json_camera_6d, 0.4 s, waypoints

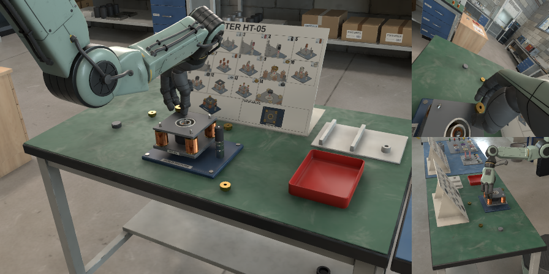R -72 -82 1123, 6 88 48, -54 -37 75, 29, tips 20 32 148, 31 80 150, 8 80 150, -13 48 80. Base. Camera 565, -5 -88 -47
{"arm": {"position": [-0.072, -0.082, 1.123], "rotation": [-0.837, 0.303, -0.456, -0.545, -0.372, 0.752], "gripper": 0.029, "thumb": [0.020, 0.032, 0.148], "index": [0.031, 0.080, 0.150], "middle": [0.008, 0.080, 0.150], "ring": [-0.013, 0.048, 0.080]}, "base": [0.000, 0.000, 0.000]}

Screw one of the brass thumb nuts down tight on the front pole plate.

{"arm": {"position": [-0.070, -0.083, 1.123], "rotation": [-0.324, 0.466, -0.823, -0.944, -0.106, 0.312], "gripper": 0.029, "thumb": [0.020, 0.032, 0.148], "index": [0.031, 0.080, 0.150], "middle": [0.008, 0.080, 0.150], "ring": [-0.013, 0.049, 0.079]}, "base": [0.000, 0.000, 0.000]}
